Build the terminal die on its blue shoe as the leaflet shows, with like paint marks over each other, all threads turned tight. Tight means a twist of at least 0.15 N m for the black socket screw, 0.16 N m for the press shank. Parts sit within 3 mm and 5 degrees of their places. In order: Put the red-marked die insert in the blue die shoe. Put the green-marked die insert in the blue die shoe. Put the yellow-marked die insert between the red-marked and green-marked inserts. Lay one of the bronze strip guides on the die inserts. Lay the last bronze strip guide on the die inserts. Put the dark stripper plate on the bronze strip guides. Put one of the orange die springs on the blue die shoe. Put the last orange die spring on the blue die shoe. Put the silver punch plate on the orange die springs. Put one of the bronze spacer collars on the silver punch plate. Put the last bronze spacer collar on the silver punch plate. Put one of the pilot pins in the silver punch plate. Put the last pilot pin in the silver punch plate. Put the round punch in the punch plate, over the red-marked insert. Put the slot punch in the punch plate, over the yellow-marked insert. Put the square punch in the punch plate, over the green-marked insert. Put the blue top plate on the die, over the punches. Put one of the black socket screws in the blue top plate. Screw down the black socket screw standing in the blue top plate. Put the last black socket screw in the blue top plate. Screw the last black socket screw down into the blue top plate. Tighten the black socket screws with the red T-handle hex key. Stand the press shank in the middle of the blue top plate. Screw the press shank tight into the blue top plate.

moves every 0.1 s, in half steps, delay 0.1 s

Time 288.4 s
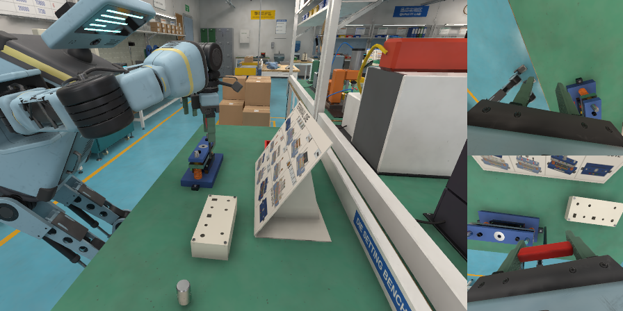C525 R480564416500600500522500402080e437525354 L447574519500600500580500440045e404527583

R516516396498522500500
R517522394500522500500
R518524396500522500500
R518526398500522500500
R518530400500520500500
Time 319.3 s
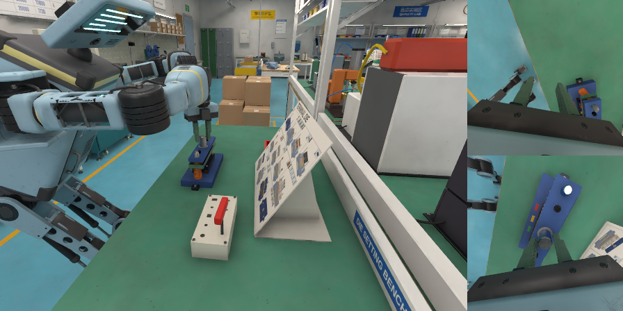C525 R469581456500600500574500567032e449534382 L447574519500600500580500440045e404527583

R500500500500382498500
R500500500498380498500e500498502
R500500500498380498500
R500500500500382500500
R500500500500382500500
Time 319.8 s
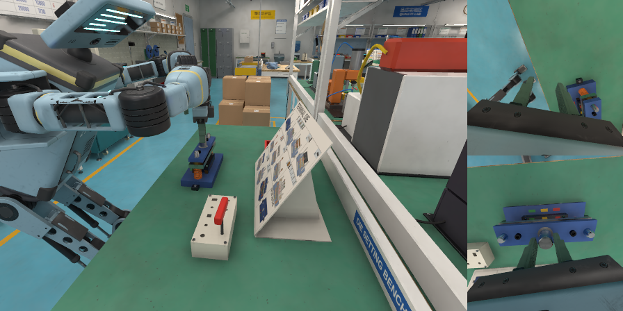C525 R469581456500600500484500599032e449534382 L447574519500600500580500440045e404527583

R502500500500382498500
R500500500500398498484e500496500
R500500500498480500500
R502500498498568500500
R502500498500610500500
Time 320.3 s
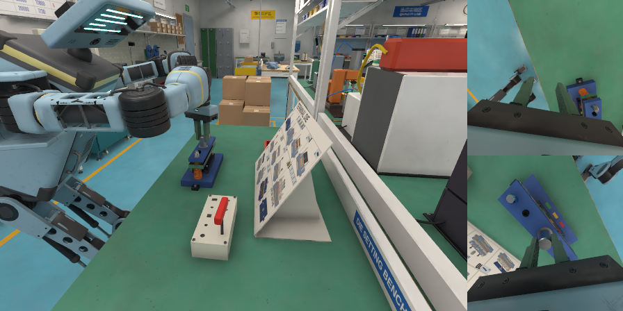C525 R469581456500600500423500563025e449535383 L447574519500600500580500440045e404527583

R502500498500618500500
R502500498500620502500
R502500498502622502500
R502500498502622502500e500494498
R502500498502620502500
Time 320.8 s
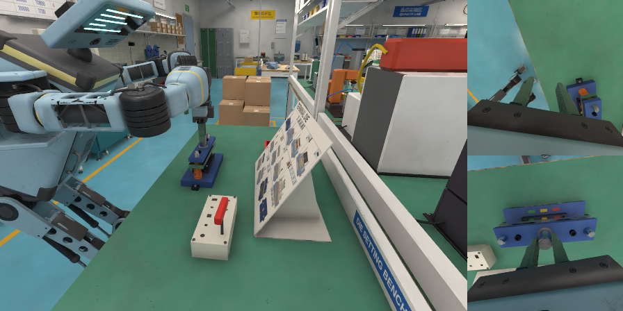C525 R469581456500600500510500600025e449535383 L447574519500600500580500440045e404527583

R502500498502620500500
R502498498502620500500
R502498498502620502500
R502498498502620502500e497490494
R502498498502620500500
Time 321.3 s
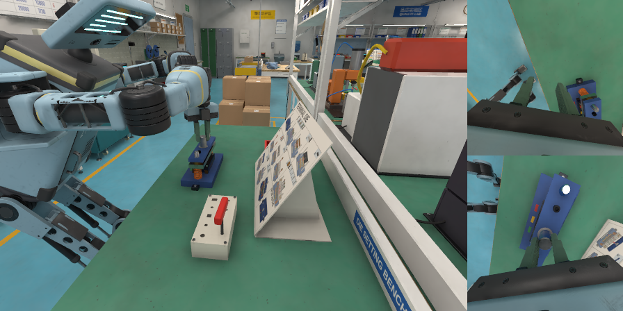C525 R469581456500600500593500536025e449534383 L447574519500600500580500440045e404527583

R502498498500620500500
R502498498500620500500
R502498498500620502500
R502498498502620502500
R500498498502622500500e500492498
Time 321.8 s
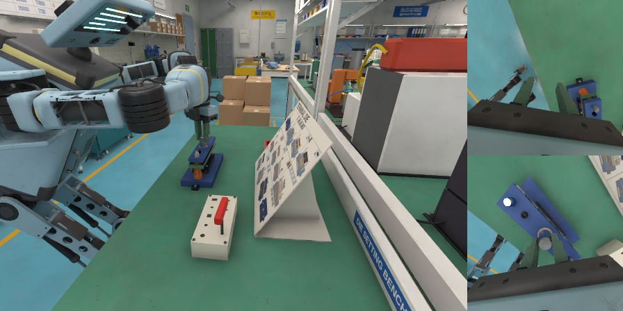C525 R469581456500600500566500425025e449532382 L447574519500600500580500440045e404527583

R500498498502620502500
R500498498502618502500
R500498498502620502500
R500498498502620502500e498488496
R502498498502620502500
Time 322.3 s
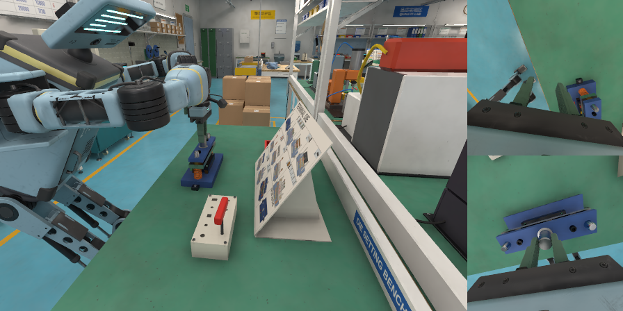C525 R469581456500600500472500404025e449531382 L447574519500600500580500440045e404527583

R502498498502620502500
R500498498502622502500
R502498498502604500510
R502496498500520500507
R500498500500432500500
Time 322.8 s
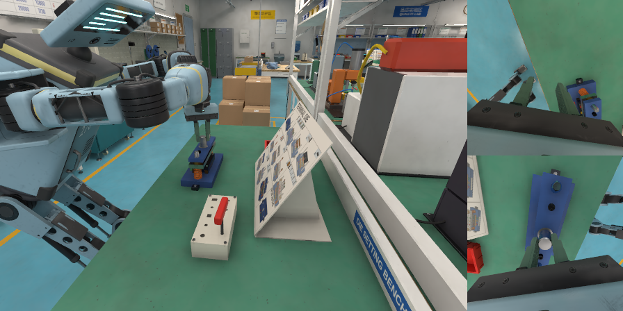C525 R470581456500600500402500480035e448529382 L447574519500600500580500440045e404527583

R498500502500390500500
R500500500500382500500
R500500500500380498500e500500498
R500500500500382498500
R500500500500382498500
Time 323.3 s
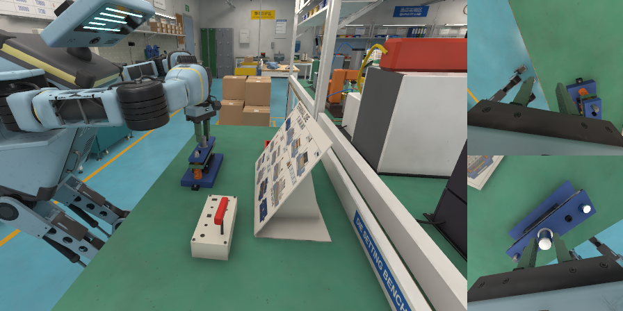C525 R469581456500600500455500410032e449531382 L447574519500600500580500440045e404527583

R500500500500382498500
R500500500500380498500
R500500500498382500500
R500500500498382500500
R500500500500382498500e500498498
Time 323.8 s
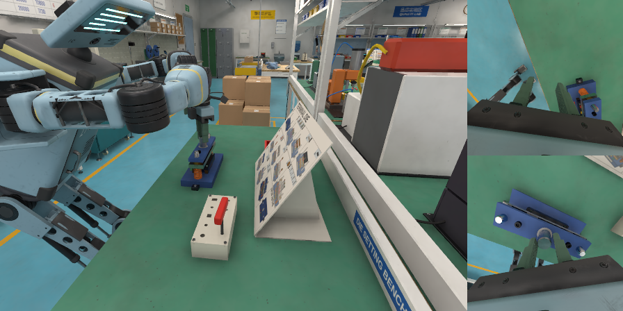C525 R469581456500600500560500420032e449532382 L447574519500600500580500440045e404527583

R500500500500382498500
R500500500500382498500
R500500500500380500500
R500500500500382500500
R500500500500382498500
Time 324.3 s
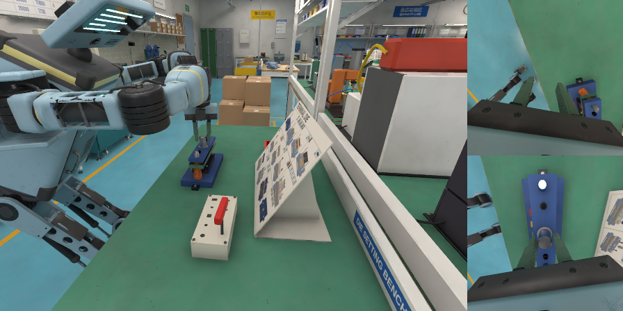C525 R469581456500600500596500529032e449534382 L447574519500600500580500440045e404527583

R500502500500382498500e500498500
R500500500498382498500
R500500500498382498500
R500500500500380500500
R500500500500382500500
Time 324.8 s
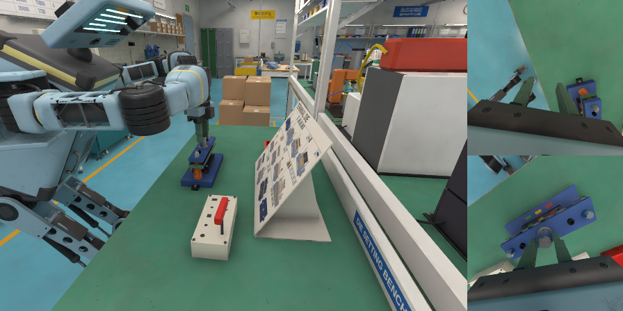C525 R469581456500600500528500596032e449534382 L447574519500600500580500440045e404527583

R500500500500382498500
R500500500500382498500
R500500500498382498500e500496502
R500500500498396498481
R500500500500476500500
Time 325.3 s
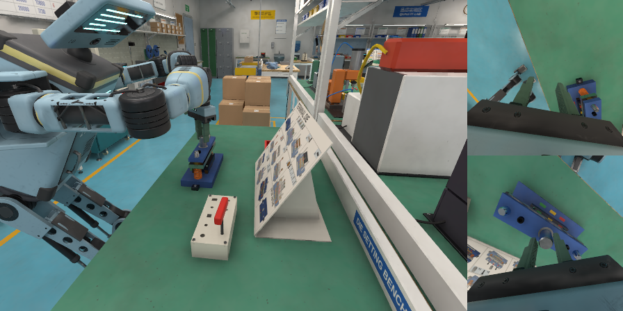C525 R469581456500600500420500560032e449535383 L447574519500600500580500440045e404527583

R500500500500564500500
R502500498500606502500
R502500498502614502500
R502500498502614502500e500494500
R502500498502608502500
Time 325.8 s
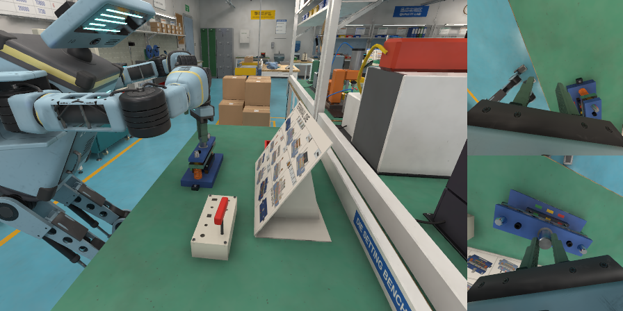C525 R469581456500600500473500596025e449534383 L447574519500600500580500440045e404527583

R502500498502566502500
R502498498502524500500
hold
hold
R502498498502546500500
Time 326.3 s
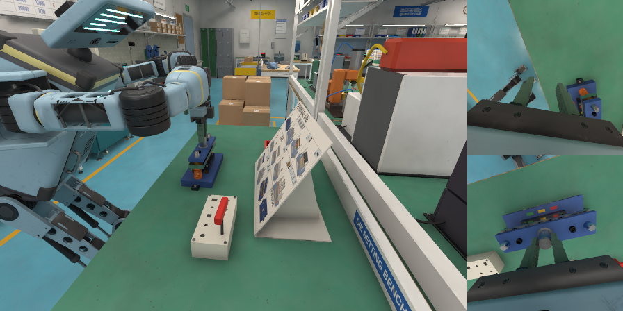C525 R469581456500600500513500599025e449534383 L447574519500600500580500440045e404527583

R502498498502594502500
R502498498502612502500
R502498498502614500500e500494498
R502498498502614500500
R502498498502614500500
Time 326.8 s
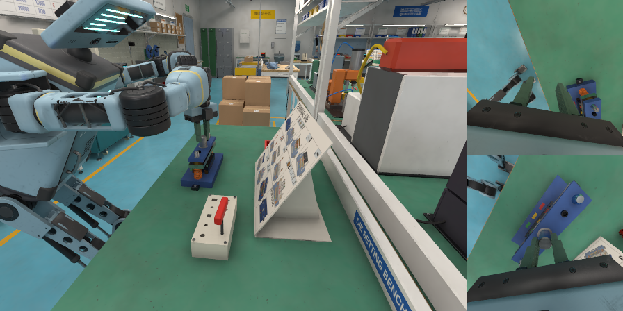C525 R469581456500600500584500554025e449533383 L447574519500600500580500440045e404527583

R502498498502612500500
R502498498502612500500e497490494
R502498498502614502500
R502498498502614502500
R500498498500614502500
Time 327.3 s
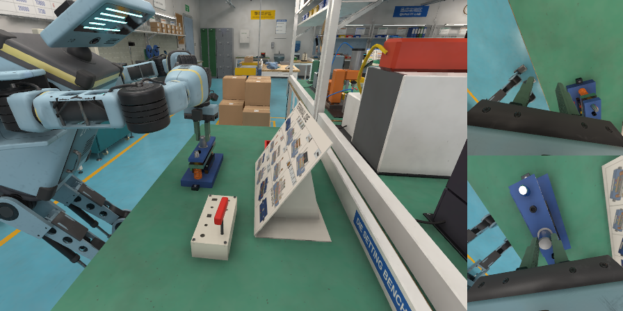C525 R469581456500600500588500453025e449532382 L447574519500600500580500440045e404527583

R500498498500614502500
R500498498500616502500
R500498498502614502500e500492500
R500498498502614502500
R500498498502614502500
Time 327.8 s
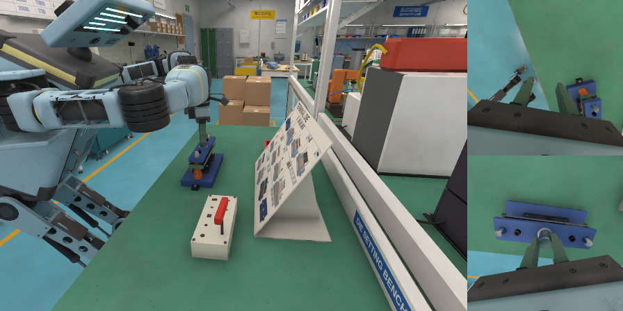C525 R469581456500600500503500400025e449531382 L447574519500600500580500440045e404527583

R500498498502606502500
R500498498502598502500
R500498498502592502500e498488496
R502498498500586500500
R502498498500578500500
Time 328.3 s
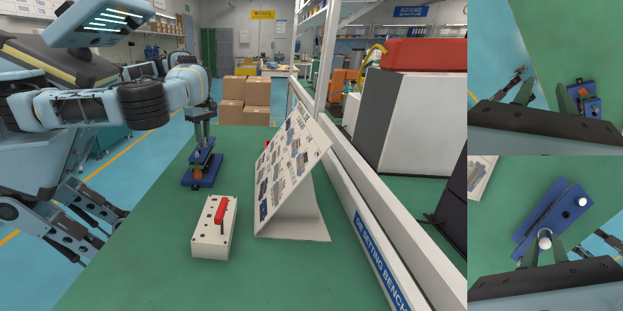C525 R469581456500600500422500438026e448529382 L448574519500600500580500440045e404526583

R500498500500570500500
R500498502502564500500
R500498502502554500500
R500498500502532500500
hold
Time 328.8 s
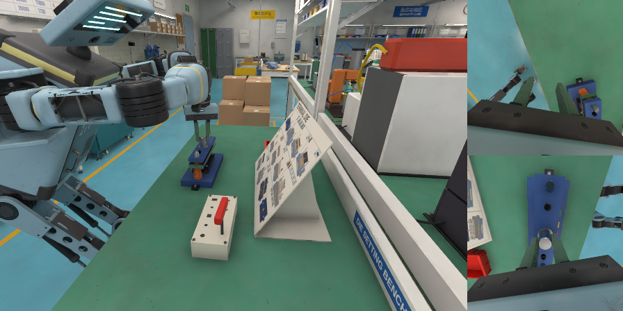C525 R469581456500600500401500488026e448529382 L447574519500600500580500440045e404526583

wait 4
R502496500
hold
hold
R502496500500502500510
R502496500500502500508
hold
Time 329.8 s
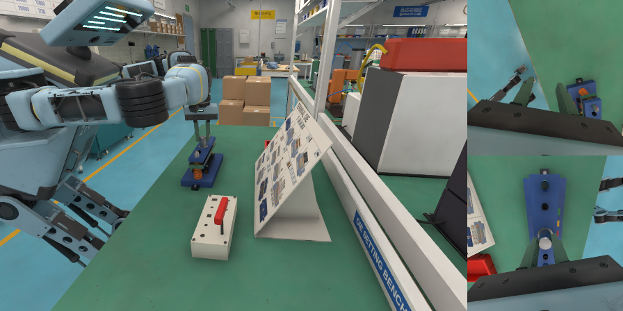C525 R470581456500600500400500491035e448529382 L447574519500600500580500440045e404526583

hold
R498496500
R498486500500500498500
R498474498
R497466492500496500500
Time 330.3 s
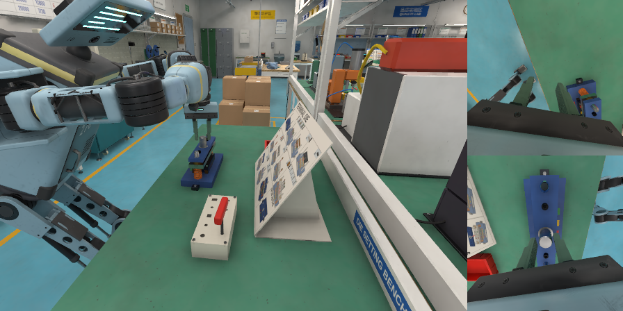C525 R469579456500600500400500491033e448527382 L447574519500600500580500440045e404526583

R492466477498490500527
R483470455498484500500
R473474436500478500500
R468476421500472500500
R465478411500468500500
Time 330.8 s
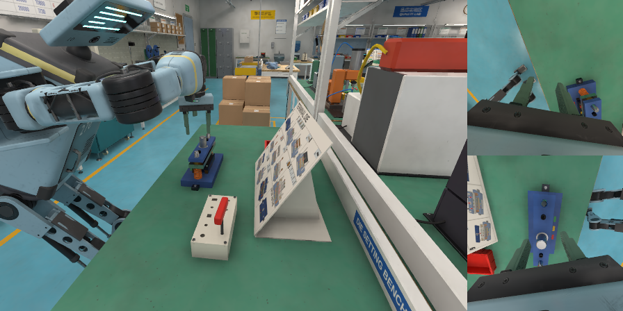C525 R465570445501600500403501477060e444525369 L447574519500600500580500440045e404526583

R463478409500468500500
R465480413498470500500
R468484419498472502500
R473492430498476502500
R478498444500480500500
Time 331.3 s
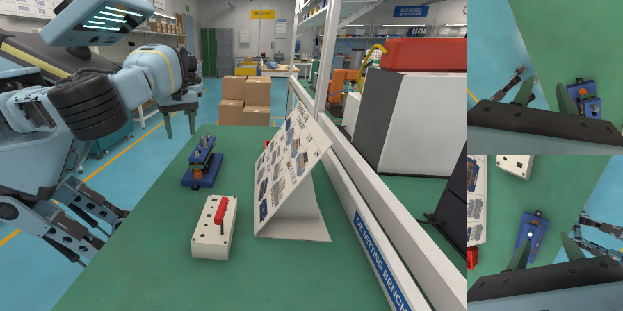C525 R456565424501600500412501453060e435525351 L447574519500600500580500440045e404526583

R484502463500486500500
R490506479e484498484
R497508490
hold
R500502500
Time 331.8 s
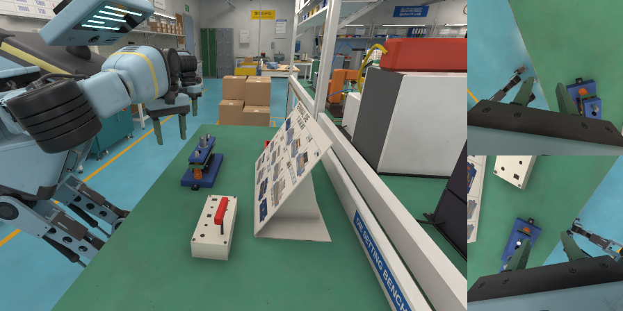C525 R452566414501600500417501444060e429526343 L447574519500600500580500440045e404526583

hold
hold
hold
hold
hold
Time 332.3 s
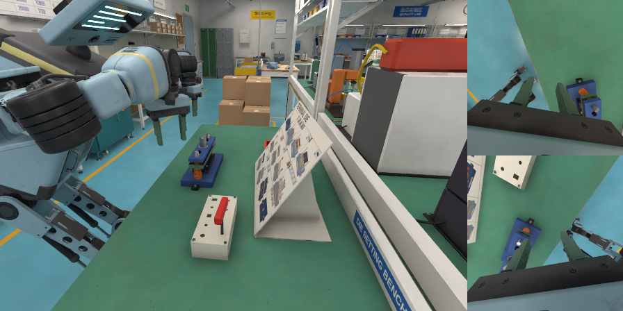C525 R452566415500600500417500444060e429526343 L447574519500600500580500440045e404526583

hold
hold
hold
hold
hold
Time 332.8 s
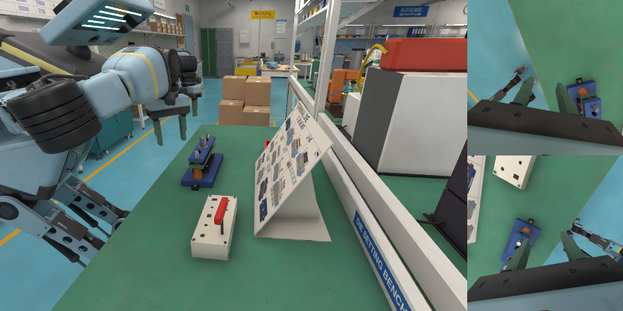C525 R452566415500600500417500444060e429526343 L447574519500600500580500440045e404526583

done
